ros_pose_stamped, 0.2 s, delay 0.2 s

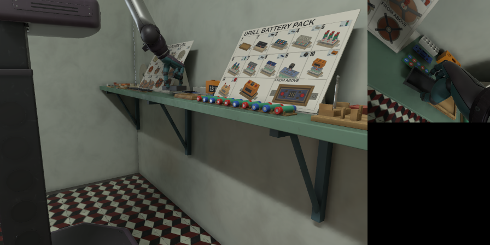R 506 138 849, 1 -5 -100, 100 7 1, 31, tips 15 15 124, 15 77 125, 6 45 63, -10 42 56, -22 42 51. Base. Camera -60 -867 907, 51 84 -19, 85 -52 0
pose: {position: {x: 0.5060, y: 0.1381, z: 0.8493}, orientation: {x: 0.683, y: 0.730, z: -0.014, w: 0.021}}
gripper: {position: 0.0314}
thumb: {thumb_x: 0.0153, thumb_y: 0.0145, thumb_z: 0.1242}
index: {index_x: 0.0153, index_y: 0.0771, index_z: 0.1252}
middle: {middle_x: 0.0061, middle_y: 0.0448, middle_z: 0.0634}
ring: {ring_x: -0.0097, ring_y: 0.0419, ring_z: 0.0560}
little: {little_x: -0.0219, little_y: 0.0417, little_z: 0.0508}
base: {forward: 0.0000, left: 0.0000, turn_left: 0.000}

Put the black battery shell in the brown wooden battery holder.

pose: {position: {x: 0.5133, y: 0.0464, z: 0.8547}, orientation: {x: 0.708, y: 0.706, z: -0.004, w: 0.004}}
gripper: {position: 0.0160}
thumb: {thumb_x: 0.0162, thumb_y: 0.0327, thumb_z: 0.1212}
index: {index_x: 0.0171, index_y: 0.0589, index_z: 0.1220}
middle: {middle_x: 0.0061, middle_y: 0.0449, middle_z: 0.0632}
ring: {ring_x: -0.0098, ring_y: 0.0421, ring_z: 0.0559}
little: {little_x: -0.0216, little_y: 0.0417, little_z: 0.0507}
